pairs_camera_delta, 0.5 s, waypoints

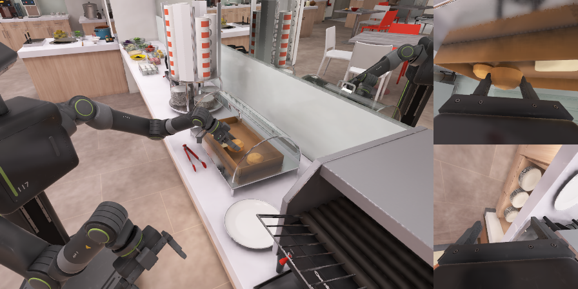R -126 320 591, 49 76 42, 60 -65 48, 110. L 87 -1 1082, 75 55 38, -7 -50 86, 59. Camera 1454, -1 -83 -55

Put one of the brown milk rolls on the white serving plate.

R: position x=+0 y=+0 z=+0 | L: position x=-46 y=-44 z=-30 rotation rx=-0.3 ry=+0.6 rz=-0.3 grip=-1
